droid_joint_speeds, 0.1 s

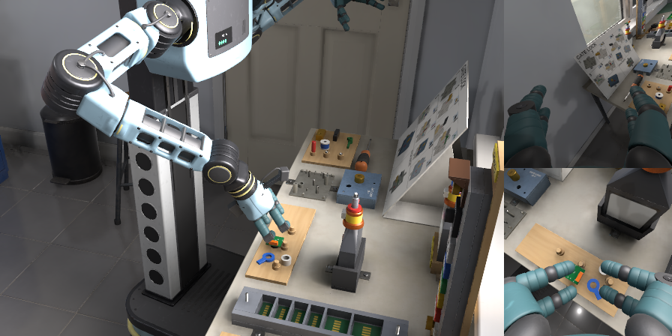R joints 45 90 -80 119 -92 27 -110, 408 -296 83, 38 42 -83, 67 -74 -6, 29, tips 19 -23 109, 19 22 109, -19 22 109, -19 -22 109. L joints -35 25 81 116 112 -88 15, 286 498 324, 84 -40 -36, -52 -78 -35, 112, tips 19 66 131, 19 -66 131, -19 -66 131, -19 66 131. Torso joints 705. Base. Camera 854 -1223 834, -42 75 -51, 88 48 0

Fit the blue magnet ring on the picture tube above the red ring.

[-0.07, -0.11, -0.05, -0.14, -0.01, -0.10, -0.06, 0.74, 0.000, 0.000, 0.000, 0.000, 0.000, 0.000, 0.000, 0.000, 0.000, 0.000, 0.000, 0.000, 0.00, 0.00, 0.00, 0.00, 0.00, 0.00, 0.00, 0.00, 0.000, 0.000, 0.000, 0.000, 0.000, 0.000, 0.000, 0.000, 0.000, 0.000, 0.000, 0.000, 0.000, 0.000, 0.000, 0.00]
